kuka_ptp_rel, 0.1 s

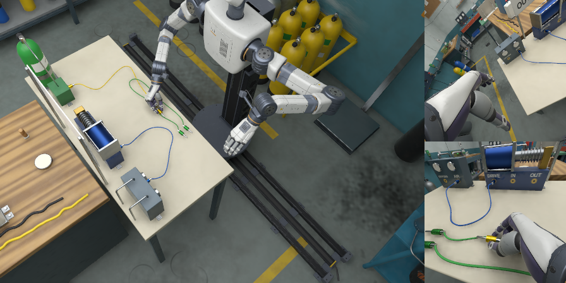R joints 6 38 -37 118 25 -45 66, 459 -76 16, 3 65 -76, 100 -6 -1, 3, tips 16 34 125, 15 61 126, 7 44 66, -9 40 58, -21 40 52. L joints 81 103 -61 128 87 -72 28, 400 419 318, 0 0 -100, -100 0 0, 96, tips 15 12 123, 21 -106 124, 4 -106 125, -13 -107 122, -28 -104 102. Torso joints 759. Base. Camera 970 803 1567, -35 -32 -88, -75 65 6

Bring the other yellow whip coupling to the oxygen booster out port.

R: PTP_REL {A1 -0.03, A2 -0.52, A3 0.78, A4 1.45, A5 -1.97, A6 -2.35, A7 2.48}
R: GRIP(0.0)
R: SET_thumb({thumb_x -0.9, thumb_y -5.8, thumb_z 3.0})
R: SET_index({index_x -1.1, index_y 5.2, index_z 3.4})
R: SET_middle({middle_x 0.0, middle_y 0.1, middle_z -1.2})
R: SET_ring({ring_x -0.4, ring_y 0.8, ring_z -0.9})
R: SET_little({little_x -0.4, little_y 1.0, little_z -0.5})
L: PTP_REL {A1 0.04, A2 -0.08, A3 0.10, A4 -0.07, A5 0.06, A6 -0.15, A7 -0.01}
